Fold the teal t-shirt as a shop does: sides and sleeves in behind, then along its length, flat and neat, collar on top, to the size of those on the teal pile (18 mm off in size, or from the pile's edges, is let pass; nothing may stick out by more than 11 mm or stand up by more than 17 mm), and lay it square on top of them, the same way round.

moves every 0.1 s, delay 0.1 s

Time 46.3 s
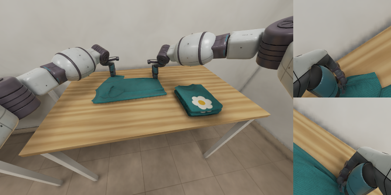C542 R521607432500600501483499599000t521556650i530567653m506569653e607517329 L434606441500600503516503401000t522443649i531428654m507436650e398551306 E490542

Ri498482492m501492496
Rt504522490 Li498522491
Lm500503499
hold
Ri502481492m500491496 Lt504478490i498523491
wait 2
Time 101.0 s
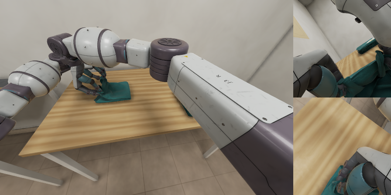C542 R433590365566574511427567488000t524551652i532570655m506568653e522531333 L427590403554584509417554486000t522449651i525428654m506433653e379566289 E490542

hold
R501501500
hold
hold
hold
R505486501500500503500e512489503 L508487502500500502500
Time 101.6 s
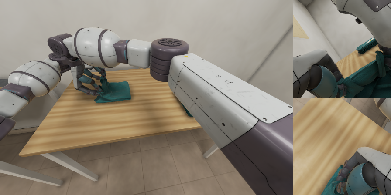C542 R434591365566574511427567488000t524551652i532570655m506568653e522531333 L427590402554584509417554486000t522449651i525428654m506433653e379566289 E490542

R511472502499500505500 L516474503499500504500
R519462503499500506500 L523464503499500505500
R524463503499500507500 L525463503499500505500
R528463504498500506500 L527463505500500504500e504478509
R531465506498500506500 L530465506500500504500e506477510
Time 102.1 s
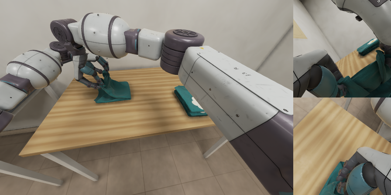C542 R442575367558581511420559487000t524551652i532570655m506568653e538524337 L437575404547588508413548486000t522449651i525428654m506433653e380556293 E490542

R535469506498500506500 L534468506499500504500e511479513
R539473506499501506500 L539472506499500504500e514481514
R541478507499501505500e545495502 L541478507500500504500
R542483507498500505500e546496500 L541484507500500505500
R541489507498500506500 L540489507499499505500
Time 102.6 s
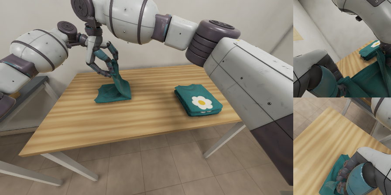C542 R459561370550586509415551486000t524551652i532570655m506568653e558520339 L454561407541591507410541485000t522449651i525429654m506433653e386548298 E490542

R539493507498500506500t502528487 L539493507499499504500
R536501507498500506500 L536501507500500504500
R531506506498500506500 L531506506500500504500
R524511505498500505500 L524510504500500504500e513495509
R518512503499500505500 L518512503500500504500
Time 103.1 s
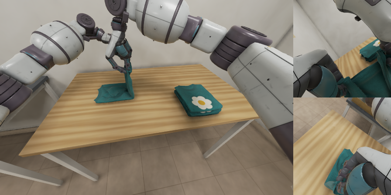C542 R479560373539592507410540485000t524551652i532570655m506568653e581525337 L474559410533594505407533484000t522449651i525429654m506433653e396543306 E490542

R512514502499501505500e522512496 L512513502500500504500
R509513501499500506500e520511496 L508514501499500504500
R505508501 L504508501499500503500
R502503501499500501500
hold
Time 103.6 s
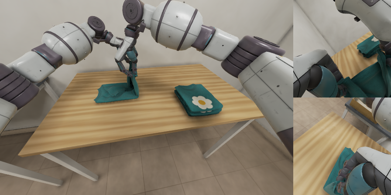C542 R486565374530595505406531484000t524551652i532570655m506568653e591531335 L480565411526597504405526484000t522449651i525429654m506433653e401542308 E490542

hold
hold
hold
R500499500 L501500500
L502500500
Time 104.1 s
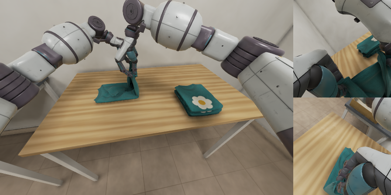C542 R486566374531595505406531484000t524551652i532570655m506568653e591531335 L480565411526597504405526484000t522449651i525429654m506433653e401542308 E490542

hold
hold
R501500500
hold
hold
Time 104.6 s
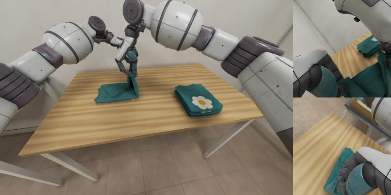C542 R486565374531595505406531484000t524551652i532570655m506568653e591531335 L481565411526597504405526484000t522449651i525429654m506433653e401542308 E490542

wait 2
R495502499501500499500 L495502499500500499500
R490505498501500498500 L490504499500500498500
R486506498501500497500 L486507498500500498500
R485507498500500496500 L485507498501500497500
R484508497500500496500 L484508498501500497500
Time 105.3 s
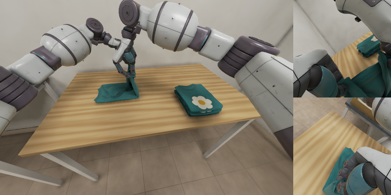C542 R482567373533594506407534485000t524551652i532570655m506568653e588531336 L478567411527596504405528484000t522449651i525429654m506433653e399544307 E490542

R483509497501500496500 L483509497500500497500
R481509497502500495500 L482510497500500496500e488508491
R480510497501500495500 L480510497501500496500
R478511496501500495500 L478511496501500496500
R478513496501500494500 L478513496500500496500
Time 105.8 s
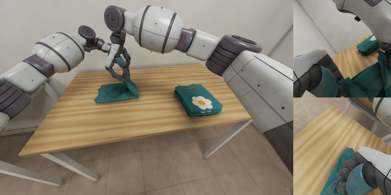C542 R472573372542591507411542485000t524551652i532570655m506568653e573531339 L467572409534594506408535485000t522449651i525429654m506433653e391551301 E490542

R478513496501500494500e472496502 L478513497500500496500
R477513496501500495500e473496501 L478514496501500496500
R477514496502500495500 L476514496501500496500
R476514496502500495500 L476514496501500496500
R476515496501500495500 L477514497500500496500
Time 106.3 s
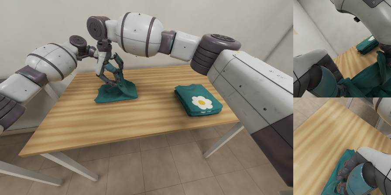C542 R460580370551585508416552486000t524551652i532570655m506568653e557530339 L455579407542591507410542485000t522449651i525428654m506433653e385559296 E490542

R477515496501500495500 L477516496500500496500e491509491
R478515496501500494500 L478515496501500496500
R478514496501500495500 L478514496501500496500
R478513496501500496500 L479513497500500496500
R480514497502500495500e471500495 L481513497500500496500
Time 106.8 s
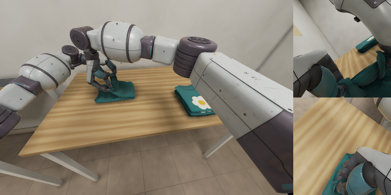C542 R448587368560580509421560487000t524551652i532570655m506568653e540532338 L443587405548587508414549486000t522449651i525428654m506433653e382564292 E490542

R482513497502499496500e473499495 L483514497500500497500
R483511496501499497500 L483512497501500498500
R485510497500500497500 L485510497501500498500
R488509498501500497500 L488509498500500498500
R492505499 L493505500
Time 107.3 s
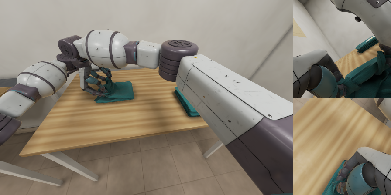C542 R439594366565575510426566487000t523551652i532570655m506568653e527533335 L434594404553584509417554486000t522449651i525428654m506433653e381568290 E490542

L498502500
hold
hold
hold
hold
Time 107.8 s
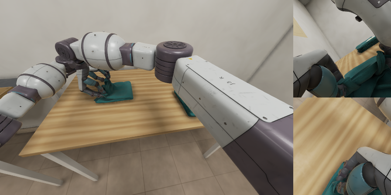C542 R438595366566574511427567488000t523551652i532570655m506568653e527533335 L433594404554584509417554486000t522449651i525428654m506433653e381568290 E490542

hold
hold
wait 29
R498502499500500499500 L498501500
R495503499 L496503499500500499500
R492505499500500499500 L494505499
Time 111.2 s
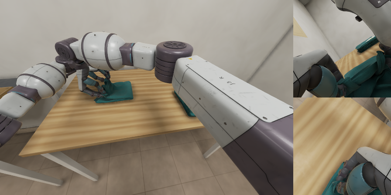C542 R437595366566574511427567488000t523551652i532570655m506568653e525534334 L433595404554584509417554486000t522449651i525428654m506433653e381569289 E490542

R492505499500500498500 L493506499500500499500
R492506498 L493506499
R492507498501500499500 L494507499501500499500
R494508499501500498500 L494507499
R494508498 L495508499500500499500
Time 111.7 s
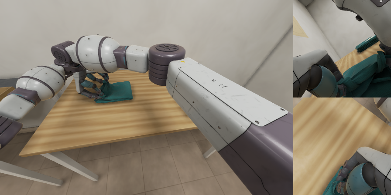C542 R433599365568572512429569488000t523551652i532570655m506568653e519535332 L429598403555583509418556487000t522449651i525428654m506433653e381571289 E490542

R495507498500500499500 L496507500500500499500
R497505499500500499500 L497506500500500499500
R499503500 Le499499500
hold
L500500500
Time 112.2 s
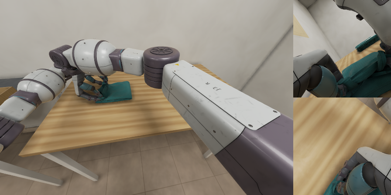C542 R432601365570571512430571488000t523551652i532570655m506568653e517537331 L428601403556582509419557487000t522449651i525428654m506433653e381571289 E490542

hold
hold
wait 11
R500499500t502526488i497480491m500492496 Lt503475489i504522491
R500499500500500501500t500515494i497487495m500496498 L500499500500500501500t502487495i504515495m500502499
R500498500500500502500t499498500i498500499m500505501 Lt499504501i503501499m500495501
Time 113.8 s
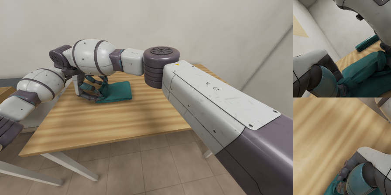C542 R432601365570571512430571488000t523551652i532570655m506567653e517537332 L428601403556582509419557487000t524449651i529428655m506433653e381571289 E490542

Rt498494501i499501500m500504501 L500499500500500501500t497507502i500499500
R500499500499500502500t499490502i499505500m500507501 Lt497511502i500495500m500492501
R500499500i499503501m500504501e504497501 L500499500500500501500i500497500m500497501
R501499500500500502500t500493501i500505500m500505500 L501499500t499506500i500496500m500496500
R500498500t500499500i500501500m500501500 L501498500499500501500t500501500i500499500m500499500
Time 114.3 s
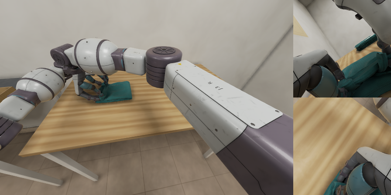C542 R431600365567573511428568488012t521542653i530574655m506575655e519536332 L428600403555583509418556487013t521459653i530425655m506425654e381570288 E490542

R500499500500500501500t500497500i500504500m500503500 L500499500499500502500t500503500i500496500m500496500
R500499500499500502500t500500499i500501500m500501500 L500499500t500501500i500499500m500498500
R501499500t500496500i500504500m500504500 L500499500500500501500t500504500i500496500m500496500
R500498500500500502500t500494500i500506500m500506500 L500498500500500502500t501505500i500495500m500495500
R496495499499500506500 L496495499499500505500
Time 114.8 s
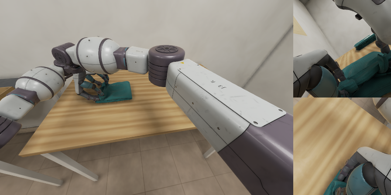C542 R432600365565575511426566487021t521537653i530579655m506579655e521536333 L428600403552585509416553486022t521463653i530421655m506420654e380569289 E490542

R493492499498500510500 L493492499499500508500t500503500
R494491499498500511500 L493489499499500510500t500501500
R495490499498500512500 L494489499498500511500
R497490500498500512500 L496489499498500511500
R499490500498500512500 L497489500498500511500e496479501
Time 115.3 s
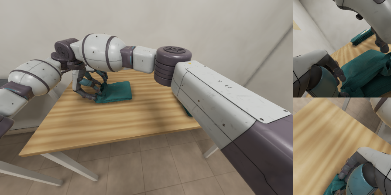C542 R428595364550586509415551486030t521533653i530583655m506584655e530538336 L424595402538592506409538485029t521467653i530417655m506417654e378561289 E490542

R501490500498500512500 L499489500498500510500
R502489500497500512500e525505505 L500488500498500510500
R503489501497500512500e524503505 L503489500498500511500
R505488502498500512500e526507504 L504488500498500511500
R508489501498500512500 L506487501498500510500
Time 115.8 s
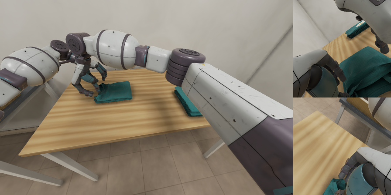C542 R428590364530595505406530484030t521533653i530583655m506584655e543541338 L424590402519598503403519484029t521467653i530417655m506417654e378551291 E490542

R509489502498500512500 L508486502498500510500
R511489502497500511500 L510488502498500511500
R511488503498500511500 L510488502499500510500
R508493502499500507500 L506492501499500506500
hold
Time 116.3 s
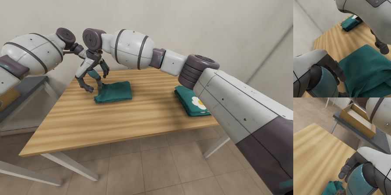C542 R431584365510599502402511484030t521533653i530583655m506584655e555546339 L427584403502600500401502484029t521467653i530417655m506417654e380544294 E490542

L499500500
hold
hold
hold
hold
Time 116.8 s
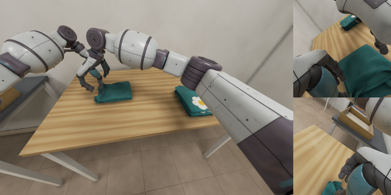C542 R432583365509600502402509484030t521533653i530583655m506584655e557547339 L427583402500600500401500483029t521467653i530417655m506417654e381544295 E490542

L501500500
hold
hold
hold
R503500503499500501500t500505500i500495500m500496500 L493498498t500503500i500497500m500497500
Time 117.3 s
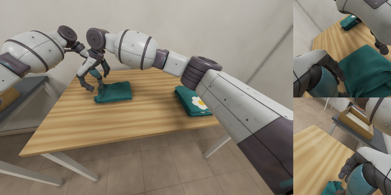C542 R432583365509600502402509484030t521533653i530583655m506584655e557547339 L427583403500600500401500483029t521467653i530417655m506417654e381544295 E490542

R506500507499500503500t500506500i500494500m500495500 L485496497t500507500i500493500m500493500
R509502510499500504500t500506500i500494500m500495500 L480494496t500510500i500490500m500490500
R510503512499500504500t500503499i500497499m500499499 L478494495t500511500i500489500m500489500
R511503514499500504500t501510498i500493498m500496499 L474493494t500511500i500489500m500489500e491494493
R511504515499500505500t500500499i500499500m500499500e513507499 L472493493t500511500i500490500m500490500e490493492
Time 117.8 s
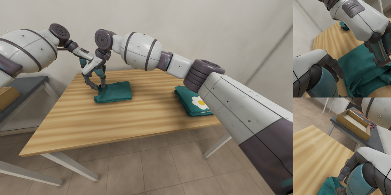C542 R436584371502600500401502484015t522541652i530575654m506578654e562551339 L417580400500600500401500484056t521480653i530403655m506403654e377542292 E490542

R511506515499500506500t500505499i500496499m500498500 L471492493t500511500i500490500m500490500e491494492
R511507516499500506500t501509497i500494498m500497499 L471493493t500511500i500489500m500489500e492496492
R509509517499500505500i500493498 L470492494t500511500i500489500m500489500e493495492
R509511518499500505500t499494502i500505502m500501501 L469492493t500511500i500489500m500489500
R508512517499500505500m500502501 L470492493t500511500i500489500m500489500
